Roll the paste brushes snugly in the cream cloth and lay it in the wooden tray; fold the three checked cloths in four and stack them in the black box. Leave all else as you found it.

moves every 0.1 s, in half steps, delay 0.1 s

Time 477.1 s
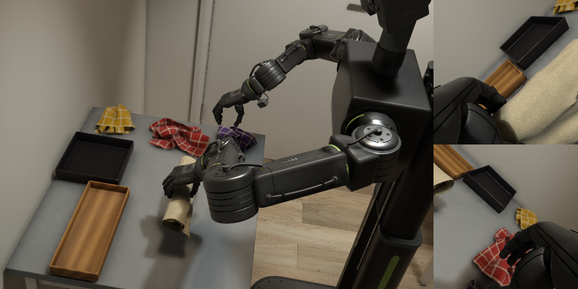C538 R533737579500600500401500513036t512515604i518564605m503564605r489564602l477566592e600695639 L502748512494600503598507482040t514488605i518435605m503435605r489437603l477438592e528674438

L420494474501500508500e503488488
L420494474501500508500
L420494474501500508500
L422494474
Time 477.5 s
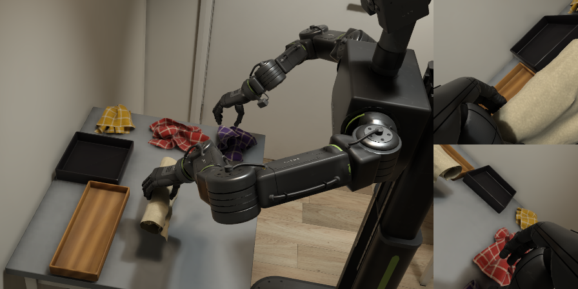C538 R533737579500600500401500513036t512515604i518564605m503564605r489564602l477566592e600695639 L488748508490599503598510482040t514488605i518435605m503435605r489437603l477438592e528672436

L424494476501500506500
L426496477501500506500e497498506
L426496479501500508500e497496506
L426498479501500508500e495498512
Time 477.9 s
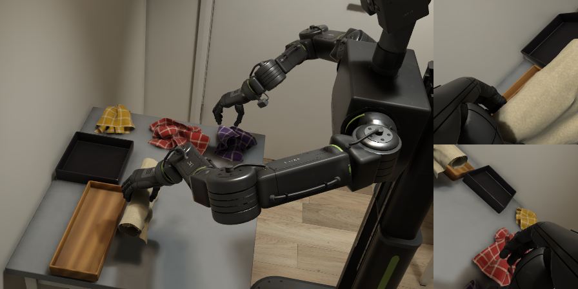C538 R533737579500600500401500513036t512515604i518564605m503564605r489564602l477566592e600695639 L476747505487599504597513482040t514488605i518435605m503435605r489437603l477438592e528672435

Re494496499 L426498481503500508500
L424500480503500510500
L422500480501500510500
L422502478501500510500
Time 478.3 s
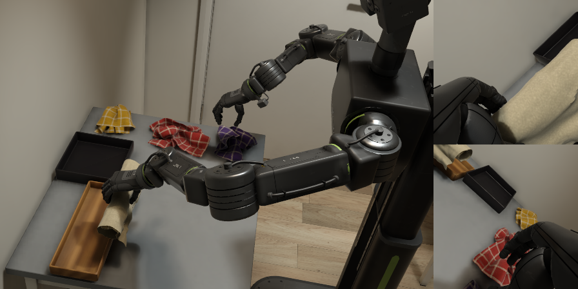C538 R533737579500600500401500513036t512515604i518564605m503564605r489564602l477566592e600695639 L465747502483598505597517482040t514488605i518434605m503435605r489437602l477438592e528671437

L424502478501500510500
L426502481503500510500
L429502483
L435504484501500508500e490516537
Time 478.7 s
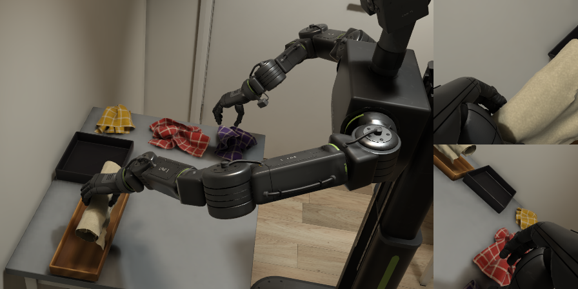C538 R533737579500600500401500513036t512515604i518564605m503564605r489564602l477566592e599695639 L451748498478597506596523482040t514488605i518434605m503435605r489437602l477438592e527674440

L441504486501500510500e492518535
L449506489501500510500e495522534
L459508492501500510500e495520534
L466508495e495520534
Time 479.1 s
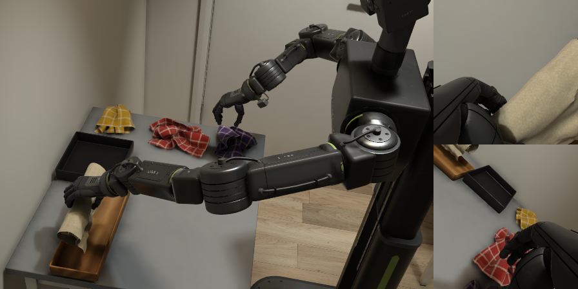C538 R533737579500600500401500513036t512515604i518564605m503564605r489564602l477566592e599695639 L442749497474596507595526482040t514488605i518434605m503435605r489437602l477438592e525677445

L472510497501498506500
L476516500
L480522500
L484524498
